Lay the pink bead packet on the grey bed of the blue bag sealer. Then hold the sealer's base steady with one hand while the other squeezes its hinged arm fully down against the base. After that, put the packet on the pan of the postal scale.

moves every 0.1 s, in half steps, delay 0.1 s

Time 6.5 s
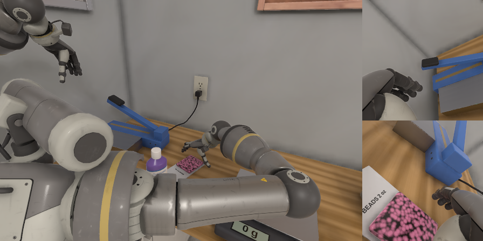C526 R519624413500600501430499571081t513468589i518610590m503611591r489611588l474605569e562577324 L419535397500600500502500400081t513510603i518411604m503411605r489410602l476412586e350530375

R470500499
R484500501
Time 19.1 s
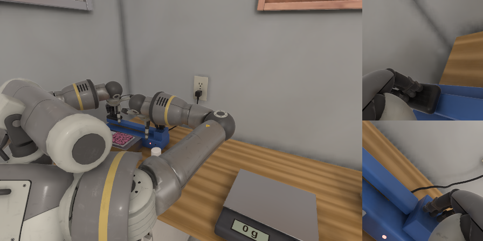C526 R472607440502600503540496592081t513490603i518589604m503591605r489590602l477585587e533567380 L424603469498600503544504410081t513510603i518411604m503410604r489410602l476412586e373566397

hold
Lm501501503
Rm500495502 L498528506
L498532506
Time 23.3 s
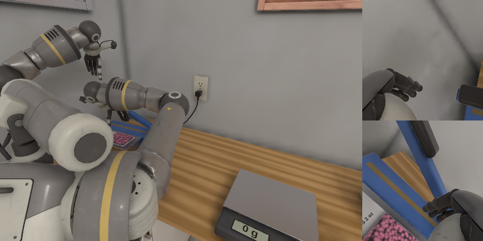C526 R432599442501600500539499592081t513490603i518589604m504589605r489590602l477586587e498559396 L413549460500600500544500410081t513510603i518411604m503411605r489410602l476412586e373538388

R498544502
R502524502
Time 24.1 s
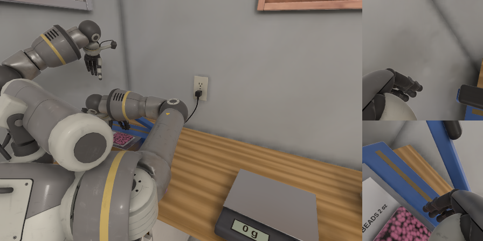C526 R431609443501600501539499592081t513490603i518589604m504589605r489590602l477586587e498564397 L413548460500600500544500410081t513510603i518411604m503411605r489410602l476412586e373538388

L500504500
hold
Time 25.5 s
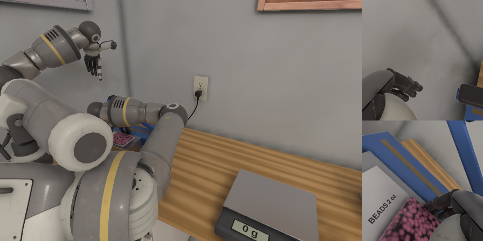C526 R431617443501600501540499592081t514485601i518594602m504594602r489595599l477591584e498569397 L413549460500600500544500410081t513510603i518411604m503411605r489410602l476412586e372539388

Rt499501501i500495502m500500501r500499501l500496503
R500496500t499505503i500490503m500496503r500496503l500493504
R500492500t500508504i500489503m500492503r500492503l500492505
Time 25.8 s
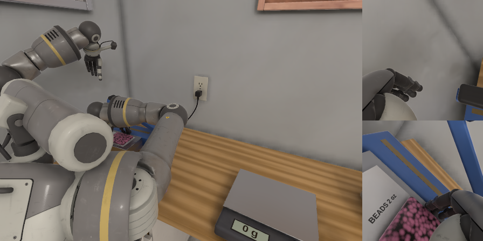C526 R431617443501600501540499592081t513484600i518593602m504594602r489595599l477590584e498569397 L413549460500600500544500410081t513510603i518411604m503411605r489410602l476412586e372539388

Rt500510503i500501500m500490502r500490502l500492504
Rt500509502m500489501r500489500l500496502
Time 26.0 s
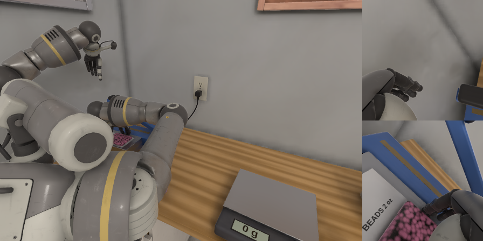C526 R431616443501600501540499592081t513488603i518584606m504591605r489591602l477585588e498568397 L413549460500600500544500410081t513510603i518411604m503411605r489410602l476412586e372539388

Rt500499500m500489500r500490500
Rt500501501i500496501m500497500l500498501
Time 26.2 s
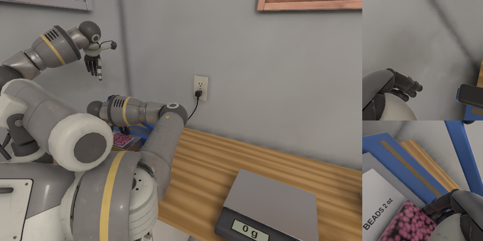C526 R431616443501600501540499592080t513493604i518587605m504585605r489584602l476581590e498568397 L413549460500600500544500410081t513510603i518411604m503411605r489410602l476412586e372539388

Rt500507502i500493501m500498500r500498500
Rt500510503i500493501m500499500r500499500
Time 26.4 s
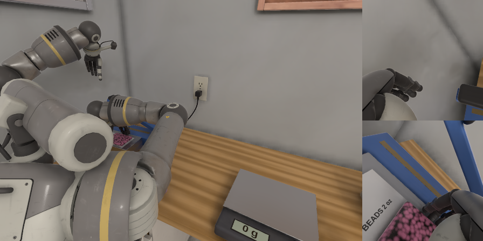C526 R431616443501600501540499592081t513489603i518586605m503580605r489579602l476580590e498568397 L413549460500600500544500410081t513510603i518411604m503411605r489410602l476412586e372539388

Ri500498500r500498500
hold
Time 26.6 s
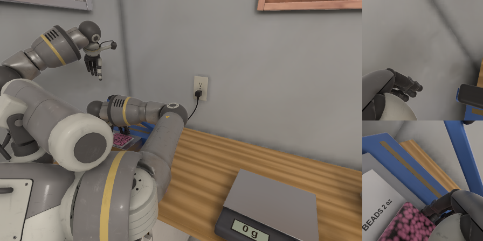C526 R431616443501600501540499592078t513491604i518582606m503580605r489580602l476579590e498568397 L413549460500600500544500410081t513510603i518411604m503411605r489410602l476412586e372539388

R502498500
R504486498i500498500
R512468496e510476494
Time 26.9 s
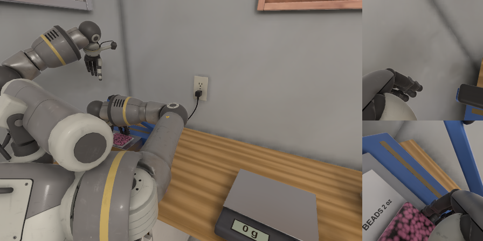C526 R431616443501600501540499592077t513492604i517582606m503580605r489579602l476579590e498568397 L413549460500600500544500410081t513510603i518411604m503411605r489410602l476412586e372539388

R536456487
R563454478
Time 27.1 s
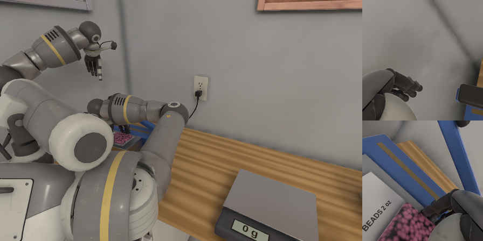C526 R432613442501600501540499592076t513492604i517581607m503580605r489579602l476579590e499566397 L413549460500600500544500410081t513510603i518411604m503411605r489410602l476412586e372539388

R585466473
R595482470e588490459
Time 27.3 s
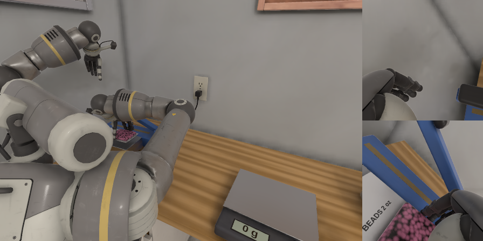C526 R439607440501600501540499592076t513492604i517581607m503580605r489579602l476579590e506563394 L413549460500600500544500410081t513510603i518411604m503411605r489410602l476412586e372539388

R599492468e590494451
R601496466e592504443
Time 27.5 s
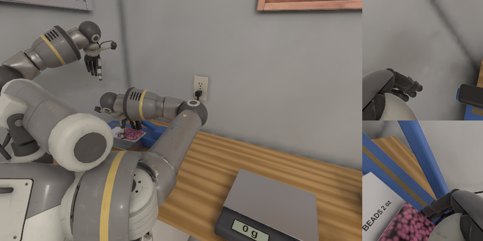C526 R449605437501600501540499592076t513492604i517581607m503580605r489579602l476579590e516563390 L413549460500600500544500410081t513510603i518411604m503411605r489410602l476412586e372539388

R601500466e588510437
R599502466t499506501m500499500r500497500e585510431
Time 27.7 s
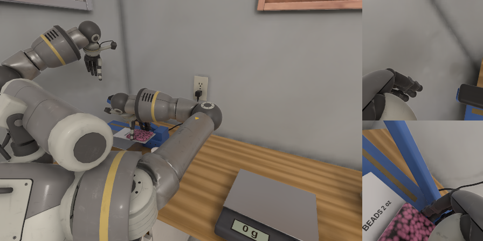C526 R460605433501600501540499592076t513492604i517581607m503580605r489579602l476579590e526563384 L413549460500600500544500410081t513510603i518411604m503411605r489410602l476412586e372539388

R599500466500502500500e579512425
R599500464e573514419
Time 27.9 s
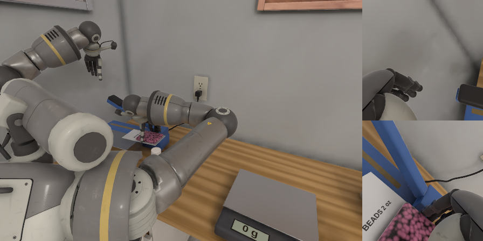C526 R472605429501600501539499592075t513492604i517581607m503580605r489579602l476579590e536564376 L413549460500600500544500410081t513510603i518411604m503411605r489410602l476412586e372539388

R597500462t500508502i500498499m500499500l500499500e571518411
R598500458e562520406
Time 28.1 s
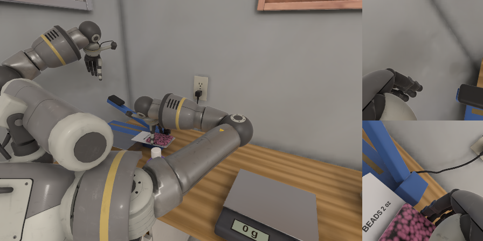C526 R483605426501600501540499591075t512492604i517581607m503579605r489578602l476579590e544566367 L413549460500600500544500410081t513510603i518411604m503411605r489410602l476412586e372539388

R596502458e556520400
R594500453
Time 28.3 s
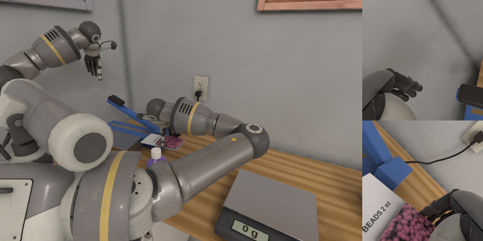C526 R494605421501600501540499591075t512492604i517580607m503579605r489578602l477577591e552568356 L413549460500600500544500410081t513510603i518411604m503411605r489410602l476412586e372539388

R594500449
R592500449
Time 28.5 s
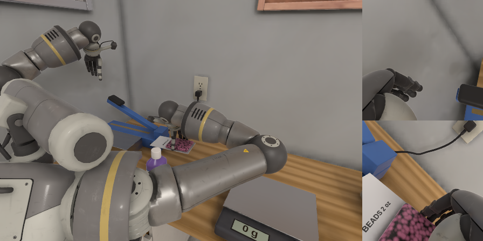C526 R504605416501600501540498592075t512492604i517580607m503579605r489578602l476577590e557570345 L413549460500600500544500410081t513510603i518411604m503411605r489410602l476412586e372539388

R590500447
R588500443
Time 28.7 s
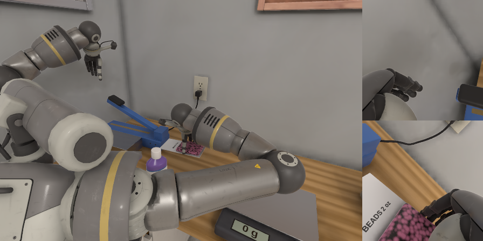C526 R514605410501600501540498591075t512492604i517580607m503579605r489578602l476578590e561574332 L413549460500600500544500410081t513510603i518411604m503411605r489410602l476412586e372539388

R588500441
R586502439
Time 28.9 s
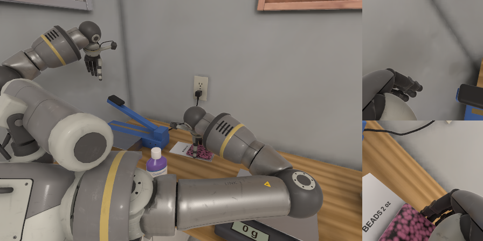C526 R524605404501600501540498591075t512492604i517580607m503579605r489578602l476578590e562577320 L413549460500600500544500410081t513510603i518411604m503411605r489410602l476412586e372539388

R584502437
R582500435
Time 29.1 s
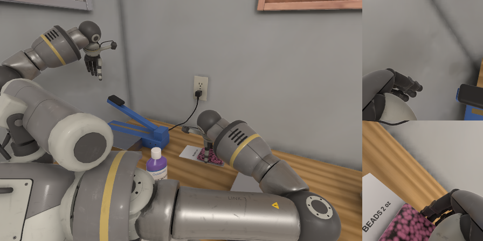C526 R534605397501600501540498591075t512492604i517580607m503579605r489578602l476578590e562579307 L413549460500600500544500410081t513510603i518411604m503411605r489410602l476412586e372539388

R581498433e473524407
R579500431e469526415
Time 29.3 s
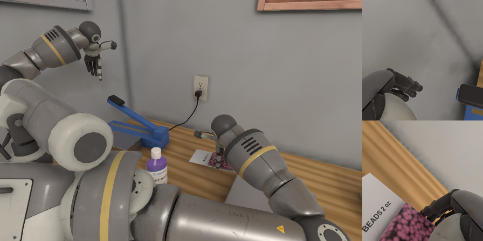C526 R543605390501600501540498591075t512492604i517580607m503579605r489578602l476578590e560581296 L413549460500600500544500410081t513510603i518411604m503411605r489410602l476412586e372539388

R579502431e467524425
R579502431t501508502i500499499m500499500r500497501e465520429
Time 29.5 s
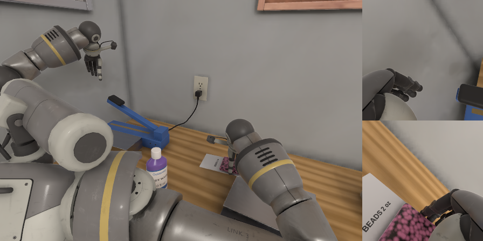C526 R552605383501600501540498591075t512492604i517580607m503579605r489578602l476578590e556584286 L413549460500600500544500410081t513510603i518411604m503411605r489410602l476412586e372539388

R579504431e464518437
R579508433e466518447
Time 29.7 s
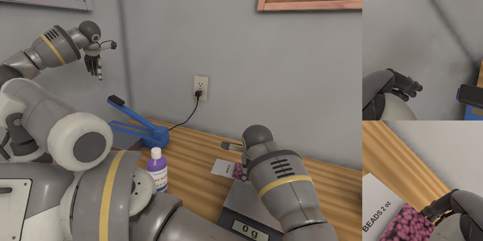C526 R561606375501600501541498591075t513492604i517580607m503579605r489578602l476578590e552587278 L413549460500600500544500410081t513510603i518411604m503411605r489410602l476412586e372539388

R574520435i500499499r500499500e470518459
R568532438e471518463
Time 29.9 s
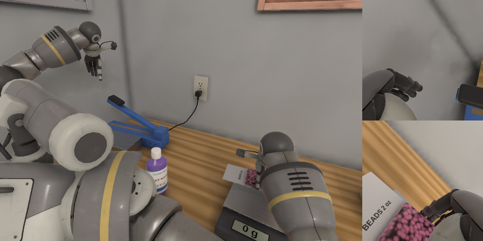C526 R570607367501600501541498591075t513492604i517580607m503579605r489578603l476578590e549589272 L413549460500600500544500410081t513510603i518411604m503411605r489410602l476412586e372539388

R548540458e479514475
R527540477
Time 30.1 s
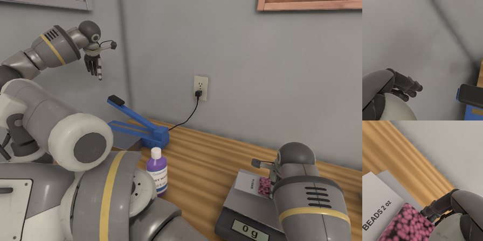C526 R577610360501600501541499591074t513492604i517580607m503579605r489578602l476578590e545591268 L413549460500600500544500410081t513510603i518411604m503411605r489410602l476412586e372539388

R512532490
R504520496e496494494
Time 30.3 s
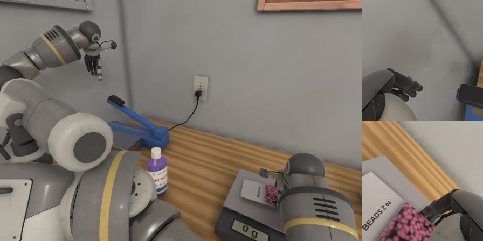C526 R581615358501600501540499591074t513492604i517580607m503579605r489578602l476578590e544592266 L413549460500600500544500410081t513510603i518411604m503411605r489410602l476412586e372539388

Re498490496
R498502500
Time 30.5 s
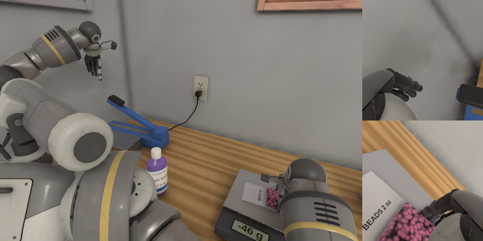C526 R581617357501600501541499591074t513492604i517580607m503579605r489578602l476578590e543592265 L414549460500600500544500410081t513510603i518411604m503411605r489410602l476412586e372539388

Rt499507501i500499499r501499500
hold
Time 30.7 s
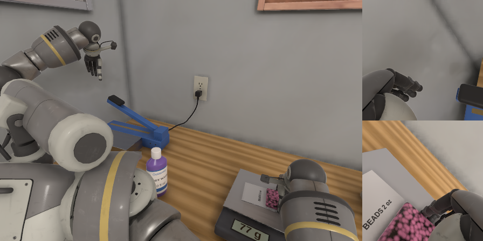C526 R581617357501600501541499591074t513493604i517580607m503579605r489578602l476578590e543591265 L413549460500600500544500410081t513510603i518411604m503411605r489410602l476412586e372539388

Rt499505501i500500499l500499501
Rt500501501r500499500l500500501
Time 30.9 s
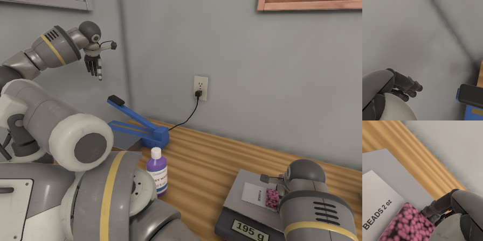C526 R581617357501600501541498591074t513493604i517580607m503579605r489578602l476578590e543591265 L413549460500600500544500410081t513510603i518411604m503411605r489410602l476412586e372539388

Rt500499500m500501500r499500500
R500500500i500501500r499501500l500501500
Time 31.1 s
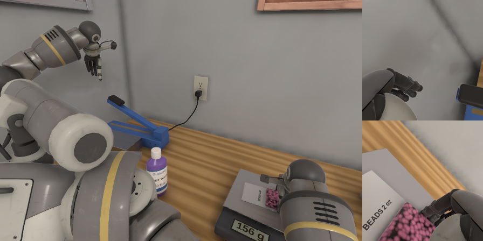C526 R581617357501600501541498591075t513492604i517580607m503579605r490578602l476578591e543591265 L413549460500600500544500410081t513510603i518411604m503411605r489410602l476412586e372539388

Rt500501500i500502499m500502500r500502500l500503499
Rt501500500m500502500r500502500
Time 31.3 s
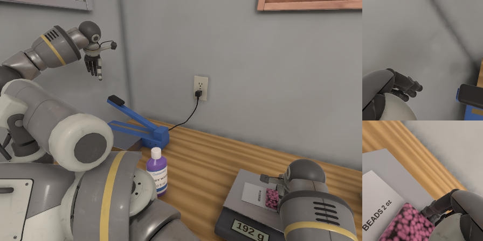C526 R581617357501600501541498591077t513490603i517580607m503579605r489579602l477576591e543591265 L413549460500600500544500410081t513510603i518411604m503411605r489410602l476412586e372539388

Rt501498499i500504499m500504500r500503500l500504498
Rt500494497i500513495m500508500r500509500l500506497
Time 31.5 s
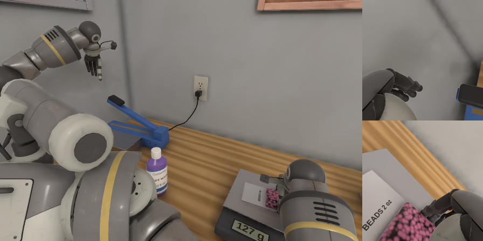C526 R581617357501600501541498591078t513490603i517581607m503581605r489580602l476579590e543591265 L413549460500600500544500410081t513510603i518411604m503411605r489410602l476412586e372539388

Rt500493496i501518492m500513497r500513497l500507497
Rt499496497i501512493r501511497l500509495
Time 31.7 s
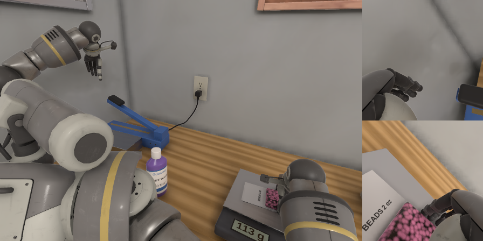C526 R581617357501600501541499591081t514488602i517585606m503584605r489584603l477580590e543591265 L413549460500600500544500410081t513510603i518411604m503411605r489410602l476412586e372539388

Rt499499500i501506497l500509494
Rt500500501i500500499l500505497
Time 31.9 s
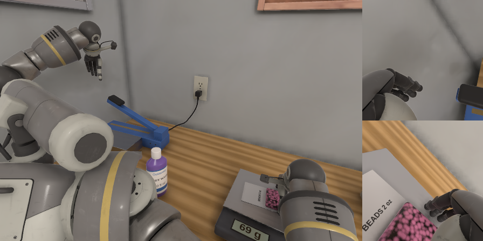C526 R581617357501600501541499591081t513484600i518595602m503593603r489592600l477586587e543591265 L413549460500600500544500410081t513510603i518411604m503411605r489410602l476412586e372539388

Ri500498501l500504497
Rr500501500
